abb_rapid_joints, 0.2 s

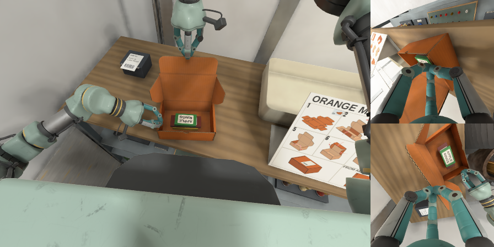R joints 110 1 -107 69 -96 99 90, 540 41 1142, 1 0 -100, -54 84 -1, 0, tips 0 -5 148, 6 5 148, -7 5 147. L joints 23 51 -38 119 -121 72 119, 404 143 927, 15 -69 -71, -6 71 -70, 0, tips 0 1 142, 5 -6 146, -5 -7 146. Torso joints 458. Base. Head 5 60. Camera 91 9 1477, 50 5 -87, 9 -100 0
T_ROB_R: MoveAbsJ [110.3,1.2,-107.0,69.2,-96.0,99.4,90.5], vmax, fine, tool0;
T_ROB_R: g_MoveTo 0.0;
T_ROB_R: Set_thumb [0.0,-4.6,147.9];
T_ROB_R: Set_index [6.2,5.1,147.8];
T_ROB_R: Set_middle [-7.0,5.0,147.1];
T_ROB_L: MoveAbsJ [22.6,50.7,-37.6,119.0,-121.3,72.3,119.2], vmax, fine, tool0;
T_ROB_L: g_MoveTo 0.0;
T_ROB_L: Set_thumb [0.0,0.5,141.8];
T_ROB_L: Set_index [5.5,-6.5,146.1];
T_ROB_L: Set_middle [-4.5,-7.2,145.6];
Set_torso [458.5];
Set_base [0.0,0.0,0.0];
Set_head [5.4,59.8];

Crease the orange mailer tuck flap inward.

T_ROB_R: MoveAbsJ [110.3,1.8,-106.7,71.3,-96.2,98.9,92.1], vmax, fine, tool0;
T_ROB_R: Set_thumb [0.0,3.4,144.2];
T_ROB_R: Set_index [-2.7,-1.4,142.5];
T_ROB_R: Set_middle [0.7,-0.4,142.8];
T_ROB_L: MoveAbsJ [22.5,50.4,-37.9,118.6,-121.5,72.2,119.1], vmax, fine, tool0;
T_ROB_L: g_MoveTo 14.1;
T_ROB_L: Set_thumb [0.0,-7.5,135.8];
T_ROB_L: Set_index [-13.5,6.5,130.1];
T_ROB_L: Set_middle [13.5,5.8,130.6];
Set_base [0.1,-0.2,0.0];
